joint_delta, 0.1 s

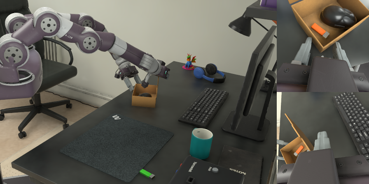R joints -5 52 53 16 77 27 -94, 727 -37 165, 68 50 -54, 59 -81 0, 0. L joints 12 84 1 57 -110 -53 49, 632 134 34, 31 -70 -65, -92 -39 -1, 54. Torso joints 685. Camera 167 -1337 718, 28 86 -42, 96 -28 5

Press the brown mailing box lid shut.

R480378654494552481453500 L500499500501501501499500
